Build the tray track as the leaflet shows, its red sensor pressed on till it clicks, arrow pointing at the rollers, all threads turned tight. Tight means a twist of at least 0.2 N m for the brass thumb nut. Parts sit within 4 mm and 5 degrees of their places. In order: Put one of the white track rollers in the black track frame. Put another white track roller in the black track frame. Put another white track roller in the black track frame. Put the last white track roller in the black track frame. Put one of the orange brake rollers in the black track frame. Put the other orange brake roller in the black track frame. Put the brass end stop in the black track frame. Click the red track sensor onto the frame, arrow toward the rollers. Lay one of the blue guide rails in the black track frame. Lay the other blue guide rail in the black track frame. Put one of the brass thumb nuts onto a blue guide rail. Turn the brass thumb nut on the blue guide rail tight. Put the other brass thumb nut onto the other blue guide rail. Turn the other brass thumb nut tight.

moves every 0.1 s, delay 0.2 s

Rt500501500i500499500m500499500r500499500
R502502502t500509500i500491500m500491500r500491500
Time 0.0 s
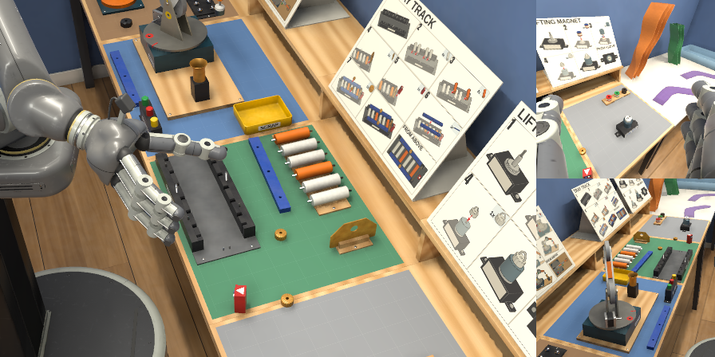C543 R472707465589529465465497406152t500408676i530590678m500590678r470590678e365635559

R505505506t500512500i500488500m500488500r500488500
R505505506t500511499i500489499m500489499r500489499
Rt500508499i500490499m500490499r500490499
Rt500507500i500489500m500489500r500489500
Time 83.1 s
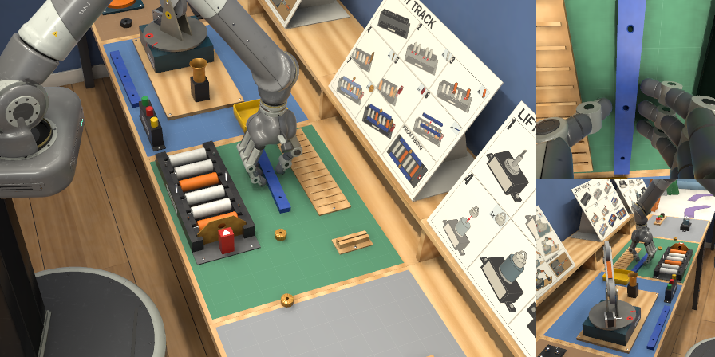C543 R505805583496600499404496471031t500471676i530526678m500525678r470525678e437667593

Ri500494500r500495500
Rt500505500i500495500m500496500r500495500
Rt500505500i500495500m500494500r500495500
Rt500501500i500499500m500494500r500494500
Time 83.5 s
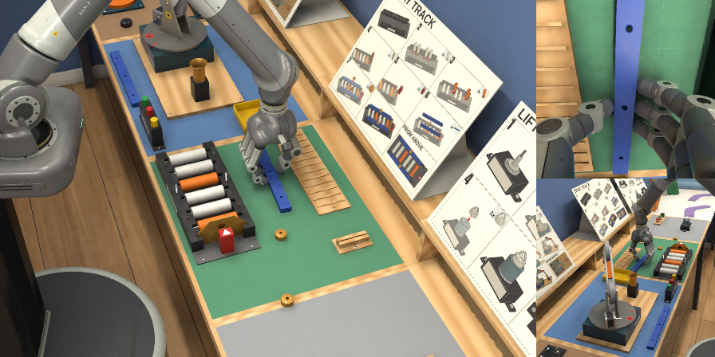C543 R505805583497600499404497471026t500473676i530520678m500522678r470520678e437667593

Rm500495500r500500499
Rt500506498i500497499m500498499r500497499
Rt500515495i500492497m500495497r500494497
Rt500523491i500488496m500491496r500489496
Rt500525491i500488496m500489496r500488496
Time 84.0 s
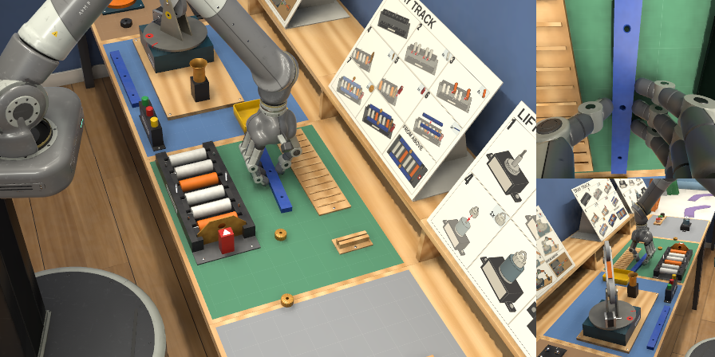C543 R505805583497600499404496471023t500472676i530519678m500518679r470518678e436667593

R498502499t500523491
R498499499
R497493499m500489496
R497483499500500500500
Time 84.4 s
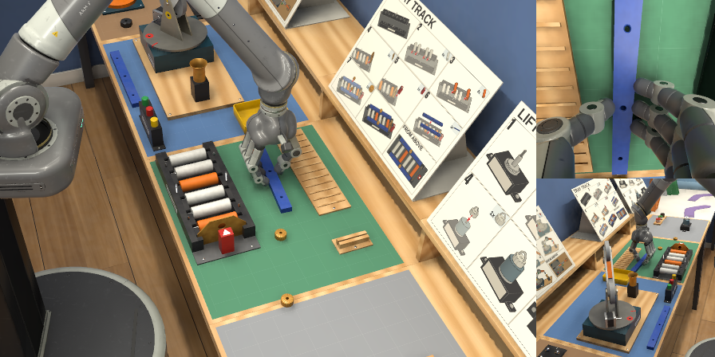C543 R504805583496600499404495471020t500474675i530518678m500518678r470518678e437668593

R492474497501499495500
R482469492503499489500
R475471489504499484500
R472478488503499482500
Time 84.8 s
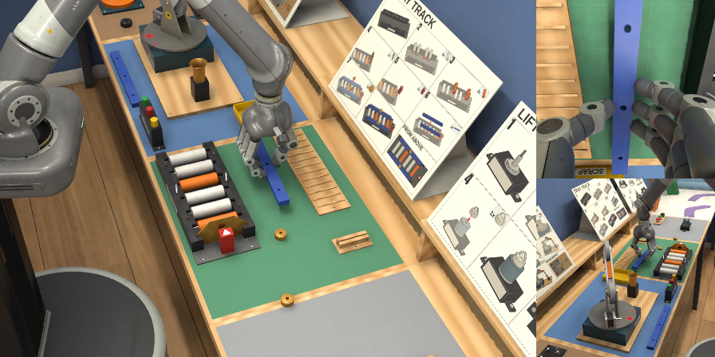C543 R500795581504600501405504471020t500474675i530518678m500518678r470518678e427657589

R468483486502499484500
R461484482502499488500
R458486480500499497500
R460490481497498508500
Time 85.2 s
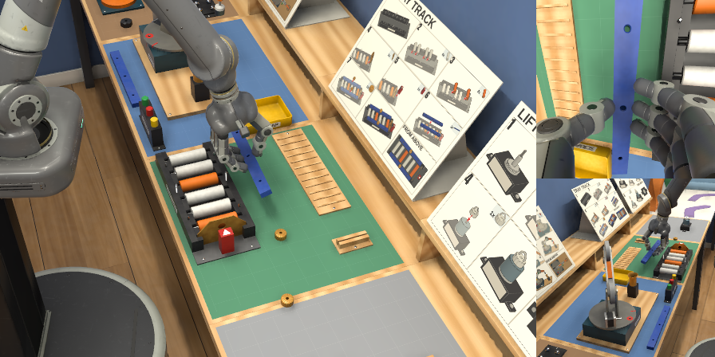C543 R486786575528596506409528470020t500475675i530518678m500518678r470518678e407642574

R465494485496498515500
R469496485496499519500
R466498482496500518500
R460502479496499515500
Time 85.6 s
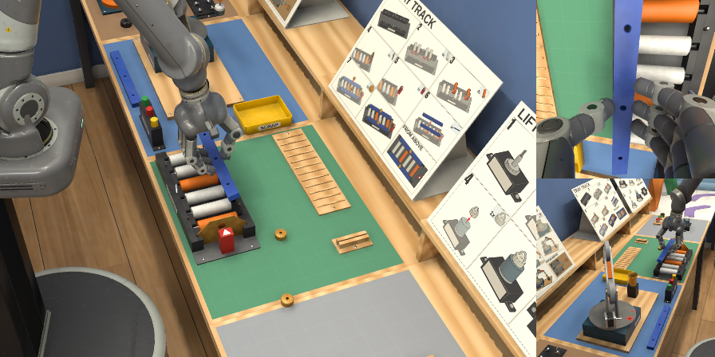C543 R470783567511599503406511467020t500475675i530518678m500518678r470518678e398639570

R461506480497499510500
R471512485
R484512492499500502500
R494506497
